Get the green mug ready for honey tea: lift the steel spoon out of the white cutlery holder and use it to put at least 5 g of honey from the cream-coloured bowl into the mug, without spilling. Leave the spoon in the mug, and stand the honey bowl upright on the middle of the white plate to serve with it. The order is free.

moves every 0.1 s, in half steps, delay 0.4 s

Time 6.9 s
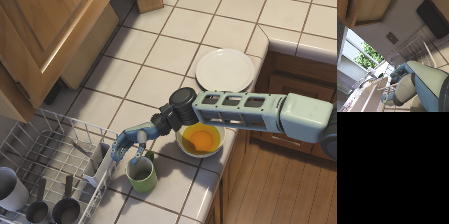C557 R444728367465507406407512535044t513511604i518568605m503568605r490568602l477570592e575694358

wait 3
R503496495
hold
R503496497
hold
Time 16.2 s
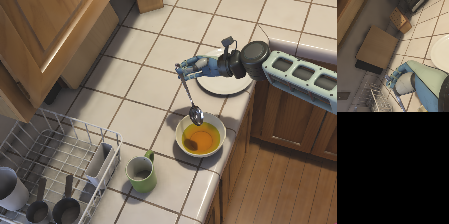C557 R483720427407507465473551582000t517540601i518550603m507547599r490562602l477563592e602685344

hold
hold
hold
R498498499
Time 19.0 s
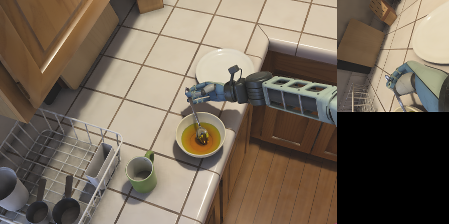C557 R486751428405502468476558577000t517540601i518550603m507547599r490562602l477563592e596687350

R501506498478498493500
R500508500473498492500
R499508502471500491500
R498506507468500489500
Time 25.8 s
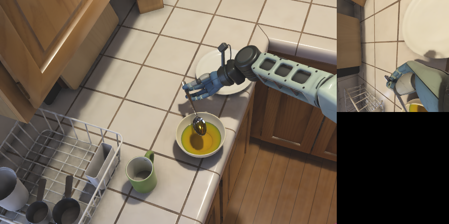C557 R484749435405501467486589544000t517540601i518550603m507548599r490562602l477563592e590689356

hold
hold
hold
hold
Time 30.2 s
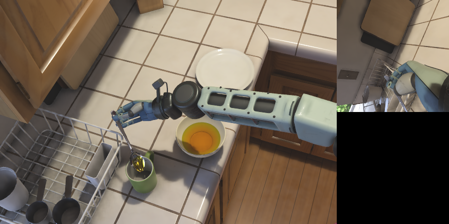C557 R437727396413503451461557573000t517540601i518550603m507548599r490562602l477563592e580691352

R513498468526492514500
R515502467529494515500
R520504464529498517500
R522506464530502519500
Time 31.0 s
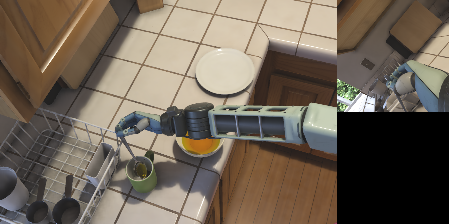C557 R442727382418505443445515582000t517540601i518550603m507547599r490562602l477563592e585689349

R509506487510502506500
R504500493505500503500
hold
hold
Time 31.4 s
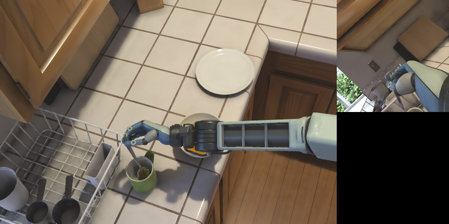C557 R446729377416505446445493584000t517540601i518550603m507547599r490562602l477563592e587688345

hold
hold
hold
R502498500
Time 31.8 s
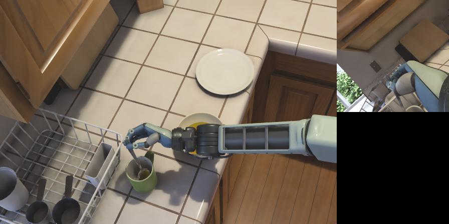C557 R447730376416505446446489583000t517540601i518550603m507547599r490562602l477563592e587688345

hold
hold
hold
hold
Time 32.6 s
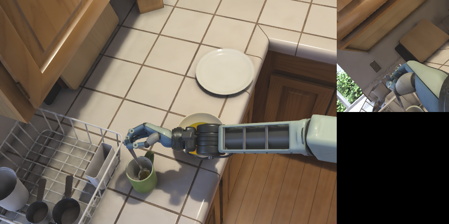C557 R447730376416505446446490583000t517540601i518550603m507547599r490562602l477563592e587688345

hold
hold
hold
hold
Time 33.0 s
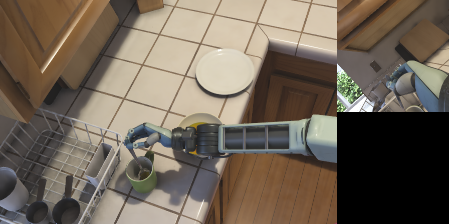C557 R447730376416505446446490583000t517540601i518550603m507547599r490562602l477563592e587688345

hold
hold
hold
hold
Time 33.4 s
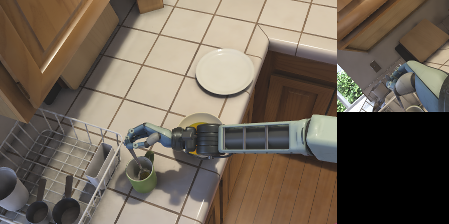C557 R447730376416505446446490583000t517540601i518550603m507547599r490562602l477563592e587688345

hold
hold
hold
hold
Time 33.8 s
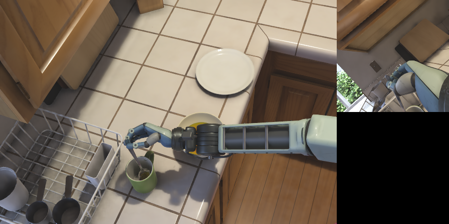C557 R447730376416505446446490583000t517540601i518550603m507547599r490562602l477563592e587688345

hold
hold
hold
hold
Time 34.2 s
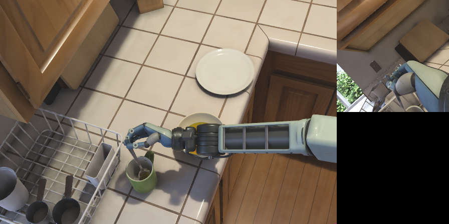C557 R447730376416505446446490583000t517540601i518550603m507547599r490562602l477563592e587688345

hold
hold
hold
hold
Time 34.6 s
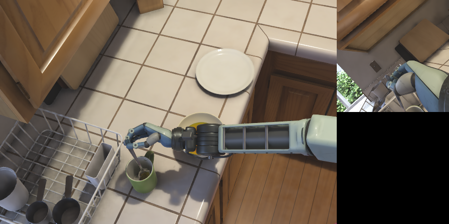C557 R447730376416505446446490583000t517540601i518550603m507547599r490562602l477563592e587688345

hold
hold
hold
hold
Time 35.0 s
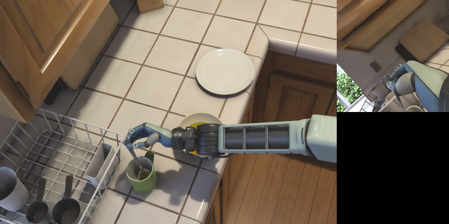C557 R447730376416505446446490583000t517540601i518550603m507547599r490562602l477563592e587688345

hold
hold
hold
hold
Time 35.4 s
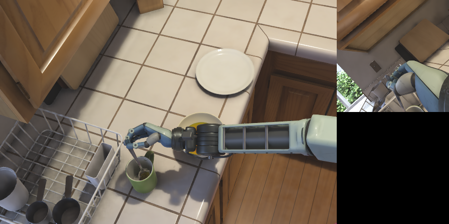C557 R447730376416505446446490583000t517540601i518550603m507547599r490562602l477563592e587688345

hold
hold
hold
hold
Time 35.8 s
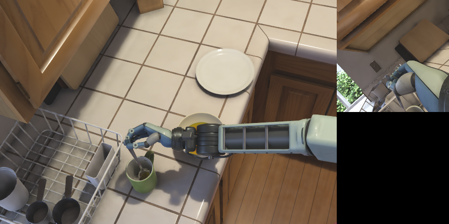C557 R447730376416505446446490583000t517540601i518550603m507547599r490562602l477563592e587688345

hold
hold
hold
hold
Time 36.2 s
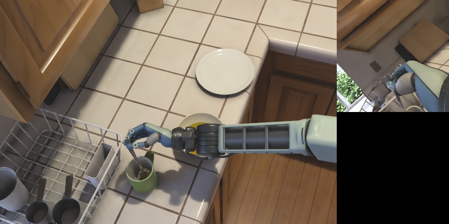C557 R447730376416505446446490583000t517540601i518550603m507547599r490562602l477563592e587688345

hold
hold
hold
hold
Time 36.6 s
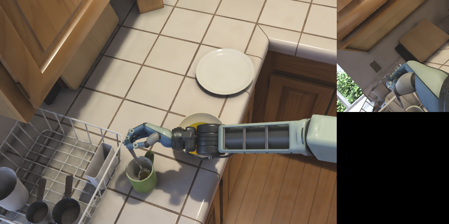C557 R447730376416505446446490583000t517540601i518550603m507547599r490562602l477563592e587688345

hold
hold
hold
hold
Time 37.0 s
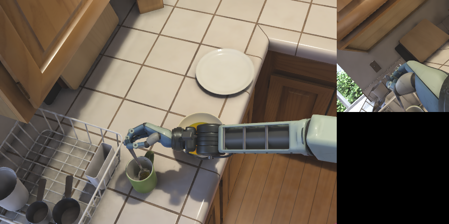C557 R447730376416505446446490583000t517540601i518550603m507547599r490562602l477563592e587688345

hold
hold
hold
hold
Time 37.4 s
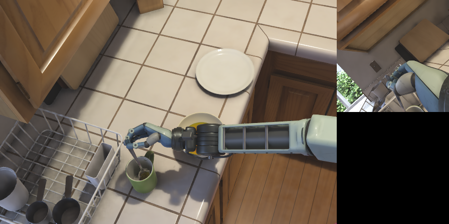C557 R447730376416505446446490583000t517540601i518550603m507547599r490562602l477563592e587688345

hold
hold
hold
hold
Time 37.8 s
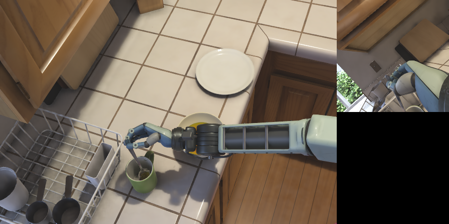C557 R447730376416505446446490583000t517540601i518550603m507547599r490562602l477563592e587688345

hold
hold
hold
hold
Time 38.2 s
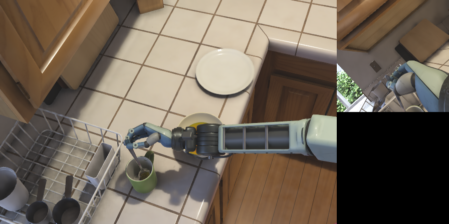C557 R447730376416505446446490583000t517540601i518550603m507547599r490562602l477563592e587688345

hold
hold
hold
hold
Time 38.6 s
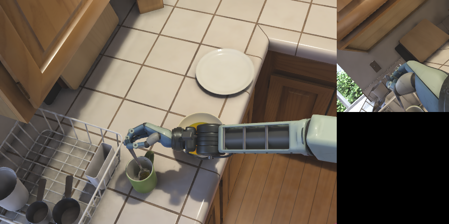C557 R447730376416505446446490583000t517540601i518550603m507547599r490562602l477563592e587688345

hold
hold
hold
hold
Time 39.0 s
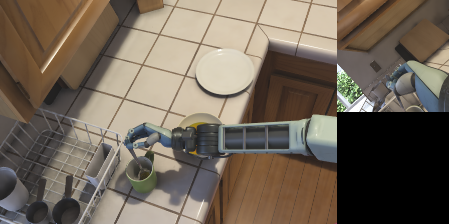C557 R447730376416505446446490583000t517540601i518550603m507547599r490562602l477563592e587688345

hold
hold
hold
hold
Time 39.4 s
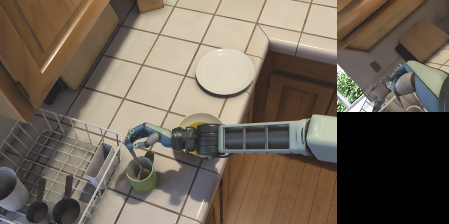C557 R447730376416505446446490583000t517540601i518550603m507547599r490562602l477563592e587688345

hold
hold
hold
hold
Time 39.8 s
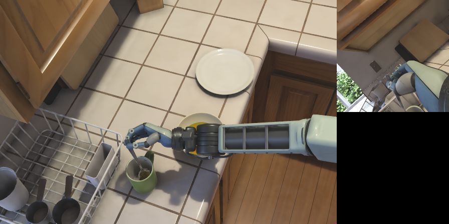C557 R447730376416505446446490583000t517540601i518550603m507547599r490562602l477563592e587688345

hold
hold
hold
hold
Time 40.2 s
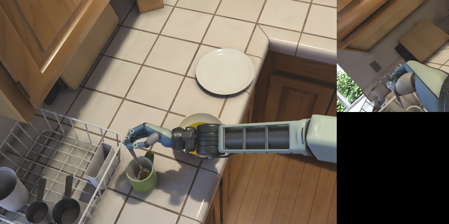C557 R447730376416505446446490583000t517540601i518550603m507547599r490562602l477563592e587688345

hold
hold
hold
hold
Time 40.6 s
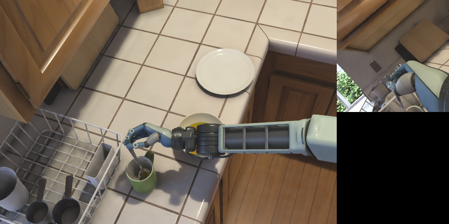C557 R447730376416505446446490583000t517540601i518550603m507547599r490562602l477563592e587688345

hold
hold
hold
hold
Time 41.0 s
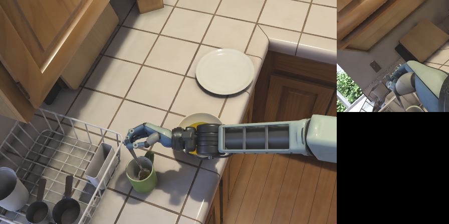C557 R447730376416505446446490583000t517540601i518550603m507547599r490562602l477563592e587688345

hold
hold
hold
hold
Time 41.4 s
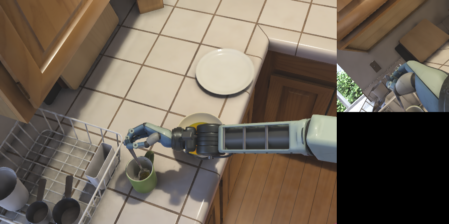C557 R447730376416505446446490583000t517540601i518550603m507547599r490562602l477563592e587688345

hold
hold
hold
hold
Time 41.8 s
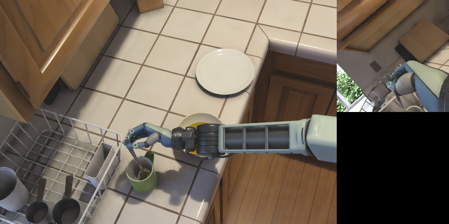C557 R447730376416505446446490583000t517540601i518550603m507547599r490562602l477563592e587688345

hold
hold
hold
hold
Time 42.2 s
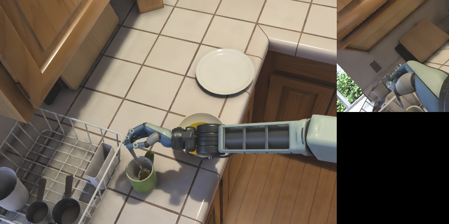C557 R447730376416505446446490583000t517540601i518550603m507547599r490562602l477563592e587688345

hold
hold
hold
hold
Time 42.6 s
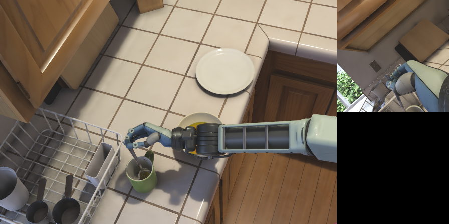C557 R447730376416505446446490583000t517540601i518550603m507547599r490562602l477563592e587688345

hold
hold
hold
hold
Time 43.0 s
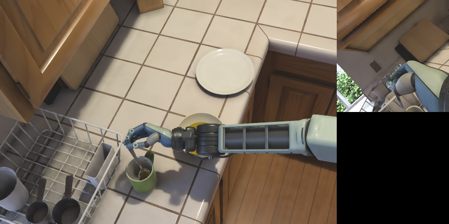C557 R447730376416505446446490583000t517540601i518550603m507547599r490562602l477563592e587688345

hold
hold
hold
hold
